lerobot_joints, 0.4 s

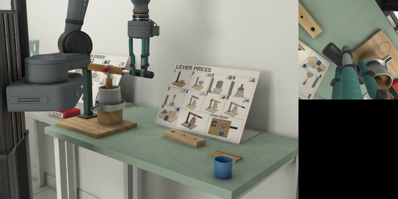R joints -61 40 2 123 -16 65 48, 373 237 265, -1 2 -100, -71 -71 0, 40. Torso joints 801. Base. Camera 327 -1242 484, 5 97 -22, 100 -5 0
{"j1.pos": -61.1, "j2.pos": 39.6, "j3.pos": 2.3, "j4.pos": 122.5, "j5.pos": -16.4, "j6.pos": 65.0, "j7.pos": 48.3, "grip.pos": 31, "t1.pos": 801.1, "forward.pos": 0.0, "left.pos": 0.0, "turn_left.pos": 0.0}

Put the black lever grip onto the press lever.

{"j1.pos": -61.1, "j2.pos": 39.8, "j3.pos": 2.3, "j4.pos": 122.9, "j5.pos": -15.5, "j6.pos": 64.9, "j7.pos": 48.6, "grip.pos": 24, "t1.pos": 801.1, "forward.pos": 0.0, "left.pos": 0.0, "turn_left.pos": 0.0}
